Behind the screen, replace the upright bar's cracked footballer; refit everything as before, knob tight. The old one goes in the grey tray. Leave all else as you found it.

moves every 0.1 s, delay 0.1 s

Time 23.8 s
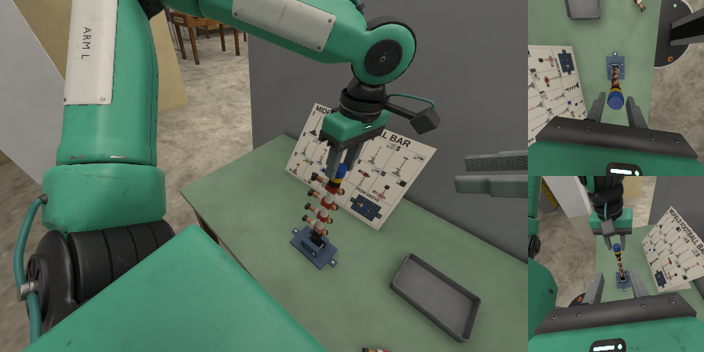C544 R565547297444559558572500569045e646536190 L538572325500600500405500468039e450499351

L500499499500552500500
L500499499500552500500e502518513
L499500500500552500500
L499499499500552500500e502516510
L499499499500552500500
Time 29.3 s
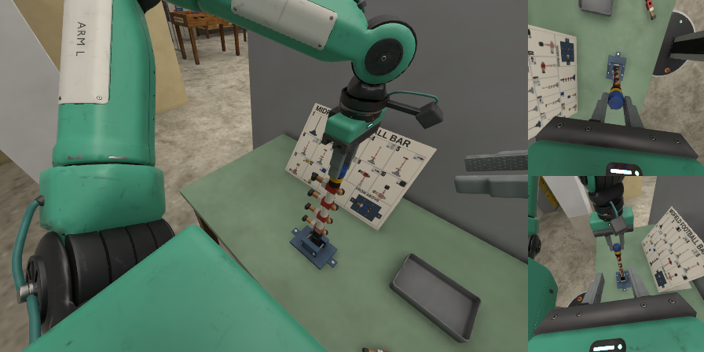C544 R564547297444559558572500569045e646536190 L538572325500600500433500426029e450492345

hold
hold
L499498499500500500500
hold
L499498499500500500511
L499499499
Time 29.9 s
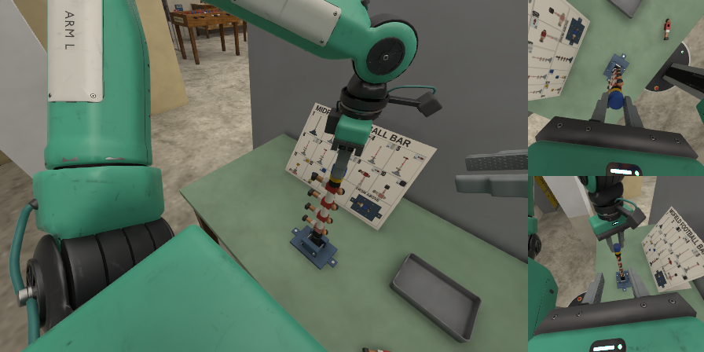C544 R564547297444559558572500569045e646536190 L538572325500600500457500410029e451489342

L499500499500504500500
L499500499500523500500e502508508
L499500499500544500500
L499500500500554500500
L499500500500556500500e501522518
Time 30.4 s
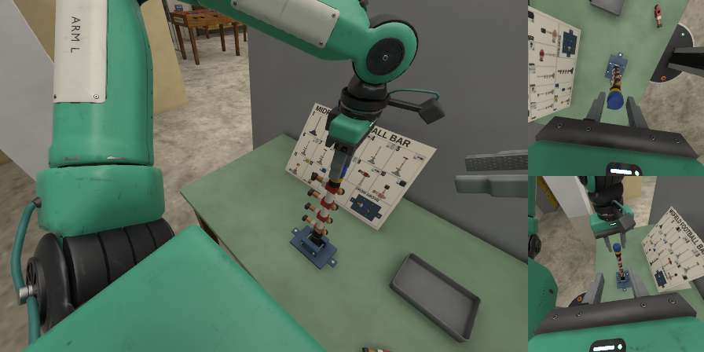C544 R564547297444559559572500569045e646536190 L538572325500600500429500429040e450493346

L499499500500555500500
L499499499500555500500e502519515
L499500499500555500500
L499500499500556500500e503519513
L499500499500556500500
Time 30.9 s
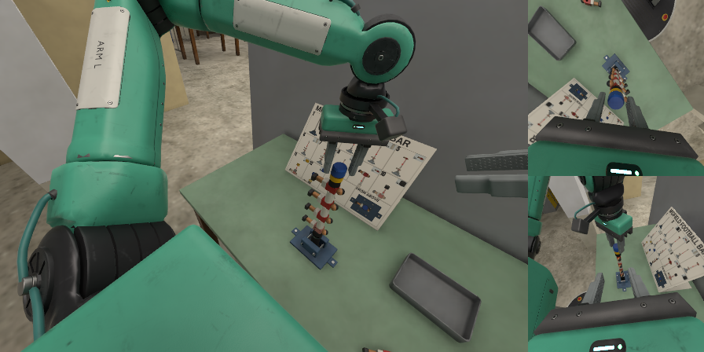C544 R564547297444559559572500569045e646536190 L538572325500600500407500536040e451506356

L499499499500555500500e503517511
L499499500500555500500
L500499499500556500500e504516509
L500500499500555500500
L499499499500555500500e504515508
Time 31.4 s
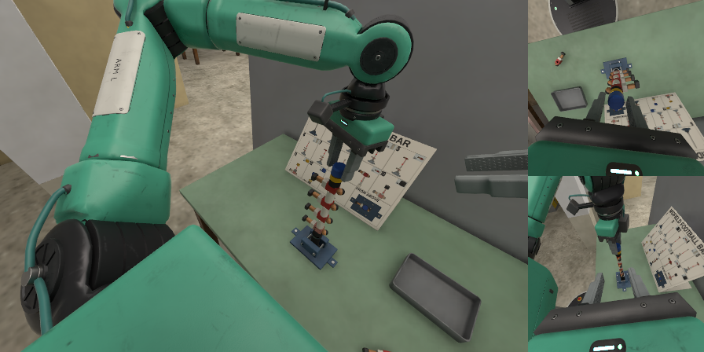C544 R564547297444559558572500569045e646536190 L538572325500600500474500597040e452513360

L499499500500555500500
L499499499500556499500e504515507
L499500499500556500500
L499500499501556500500e505514506
L500500499500556500500
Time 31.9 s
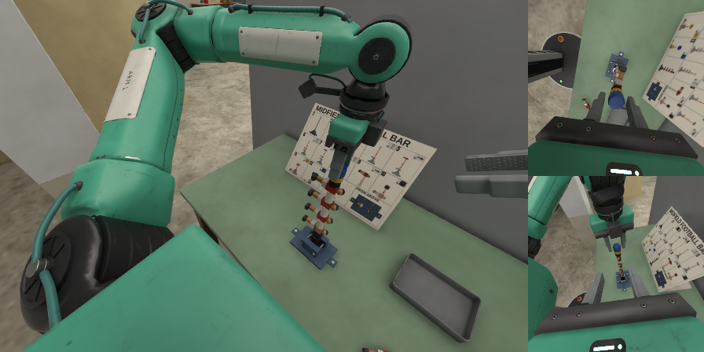C544 R564547297444559558572500569045e646536190 L538572325500600500577500563040e454523365

L500499499500556500500e505513505
L499499500500555500500
L499499499500555499500e503514505
L499500499500555499500
L499500499500556500500e505513504
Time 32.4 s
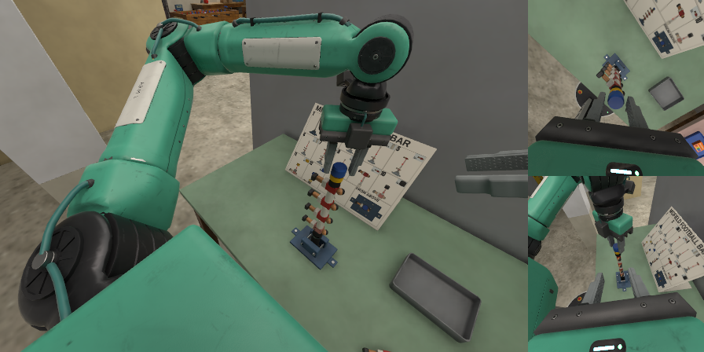C544 R564547297444559558572500569045e646536190 L538572325500600500594500465040e456530367

L499499499500556500500
L500499499500556500500e505513504
L499499500501555500500
L499499499500552499484e504510502
L499498499500533500500
